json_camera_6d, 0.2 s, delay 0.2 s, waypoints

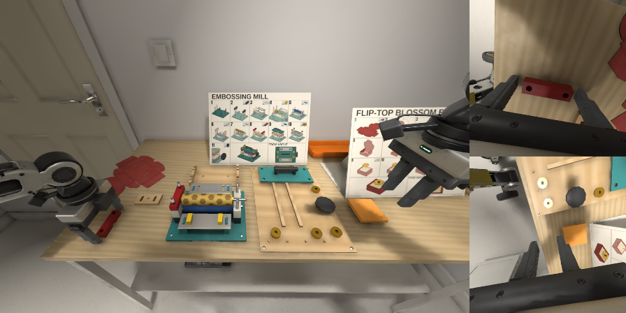R 329 73 314, 0 79 61, 0 -61 79, 31. L -370 191 457, 0 79 61, 0 -61 79, 94. Base. Head 0 37. Camera 440, 0 -80 -61
{"right": {"position": [0.329, 0.073, 0.314], "rotation": [-1.000, -0.003, 0.003, 0.004, -0.608, 0.794], "gripper": 0.031}, "left": {"position": [-0.370, 0.191, 0.457], "rotation": [-1.000, 0.000, -0.003, -0.002, -0.611, 0.792], "gripper": 0.094}, "base": [0.000, 0.000, 0.000], "head": [-0.001, 0.651]}

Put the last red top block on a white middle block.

{"right": {"position": [0.328, 0.072, 0.315], "rotation": [-1.000, -0.003, 0.003, 0.004, -0.608, 0.794], "gripper": 0.031}, "left": {"position": [-0.370, 0.191, 0.458], "rotation": [-1.000, -0.005, 0.010, 0.011, -0.610, 0.792], "gripper": 0.054}, "base": [0.000, 0.000, 0.000], "head": [-0.004, 0.651]}
